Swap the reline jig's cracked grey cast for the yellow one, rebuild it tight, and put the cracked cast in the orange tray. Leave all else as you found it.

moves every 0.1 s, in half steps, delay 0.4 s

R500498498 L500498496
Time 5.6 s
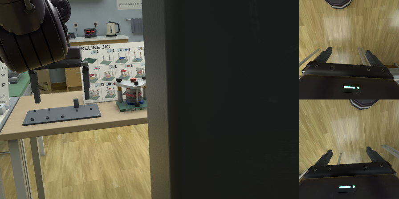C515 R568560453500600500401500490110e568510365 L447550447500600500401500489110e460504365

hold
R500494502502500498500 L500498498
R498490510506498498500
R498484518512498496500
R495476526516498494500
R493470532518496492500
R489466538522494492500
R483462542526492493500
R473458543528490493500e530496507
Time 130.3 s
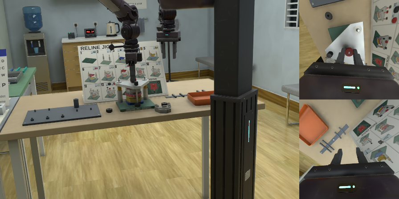C515 R528556658500600500409500542044e589452682 L484573612500600500504500600026e446463562

hold
hold
hold
hold
hold
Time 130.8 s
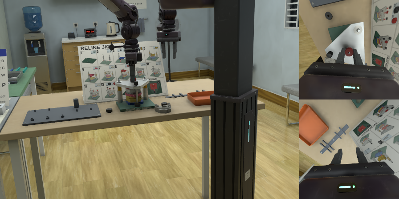C515 R528556658500600500409500542044e589452682 L484573612500600501503500600025e446463562

L500498494
hold
hold
hold
L501476498
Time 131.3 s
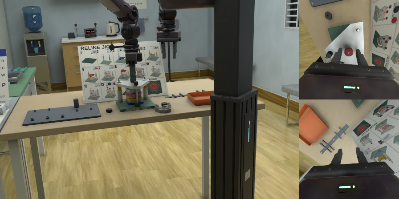C515 R528556658500600500409500542044e589452682 L484573612500600500504500600044e446463562

L500454497500498500500
L489452488500490500500
R501500493 L480464478500480500500
R497510476 L465484467500464500500
R492522457500502500500 L451502456500450500500
R488532437500504500500 L437512444501438498500e469508432
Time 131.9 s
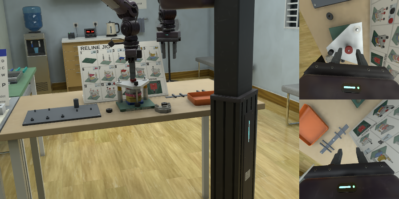C515 R528556658500600500409500542044e589452682 L484568612500600500503500600044e445461561

R484542423500504500500 L428516437501426498500e469506422
R484546416500504500500 L429520438500420500500
R486546415500506500500 L440528447500418500500
R486548415502506501500 L459542462500410500500
R484548416502504501500 L474556475500402500500
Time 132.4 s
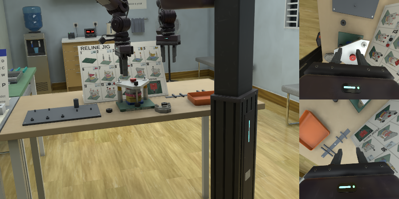C515 R527561650500600499410500543044e582454682 L473565602500600500464499593044e438459548

R486548417500504500500 L486566486500400500500e509550489
R486546417499504502500 L495566496500406500500
R486544420499504502500 L501552498500426500500
R487542426500504500500 L503534500500450500500
R489532441500504500500 L503516500500474500500
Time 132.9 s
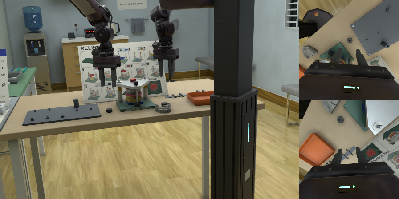C515 R522575626500600500412500547044e559467678 L458575590500600500406500534044e434468531

R494520461
R500510482
R502502494
hold
hold
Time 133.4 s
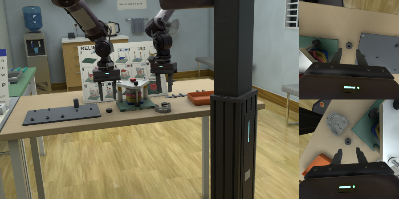C515 R518587606500600500414500551044e543482667 L457588589500600500403500474044e437478530

hold
hold
R503500503
L503498500
hold
hold
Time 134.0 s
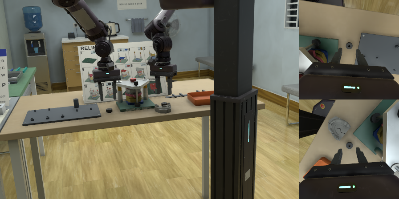C515 R518588603500600500414500551044e542483665 L457588590500600500403500474044e437478530

hold
R503518500 L503516500
R502536501 L503536500
R500542500 L501544498
R500540500 L500540500
R501536498 L503534500
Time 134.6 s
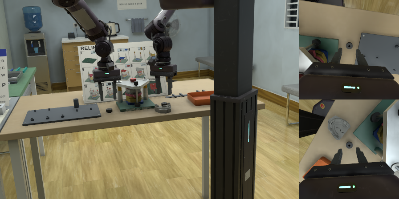C515 R518588604500600500414500551044e542483665 L457588590500600500403500474044e437478530

R501528498 L501528498
R501514498 L501514498502500501500e504504511
hold
L502498501
R503498500500500500473 L501498498500500500473
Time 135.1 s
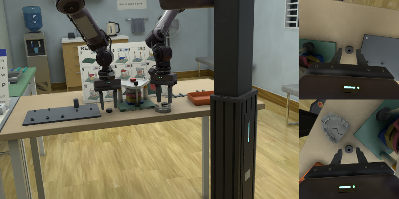C515 R518599604500600500414500551044e542488663 L457599590500600500403500474044e440484533

hold
hold
hold
hold
hold
hold
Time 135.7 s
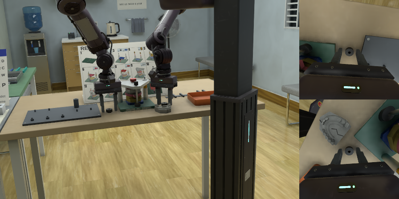C515 R518601604500600500414500551044e542489662 L457601590500600500403500475044e440484534

hold
R500478500502496501500 L503476500
R500452500502488501500 L503452500
R503428500500482500500 L500428500
R503414500500478500500e486446520 L498414499
R499408502500476500500 L487408497500496500500
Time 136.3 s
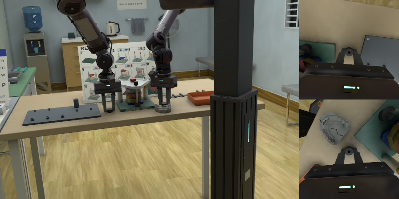C515 R518601604500600500414500551027e542489662 L457601590500600500403500475026e440484534

R495412506500476497500 L474412494498490499500e482452477
R483420517501474498500 L455420491498484499500e485452474
R469428531501472498500 L438432487500478500500
R457442545500474500500 L425444486500474500500
R448456553500474500500 L421452485500472500500
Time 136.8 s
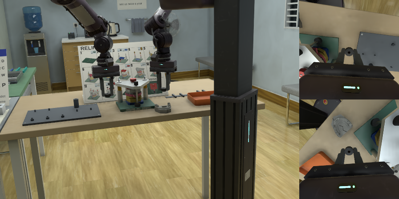C515 R517581604499600500406499535027e540477667 L456581589499600501404500473026e436475528

R444464557500476500500 L422456487500474500500
R446468554500478500500 L429460487499476502500
R460476542500482500500 L447468489499480502500
R474484528500488500500 L464478493500488500500
R488492514 L484488494500494500500
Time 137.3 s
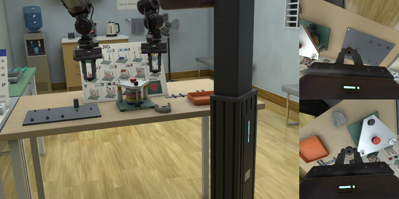C515 R507563614500600500401500510027e541462672 L438563586500600501412500453026e433465518

hold
hold
hold
hold
hold
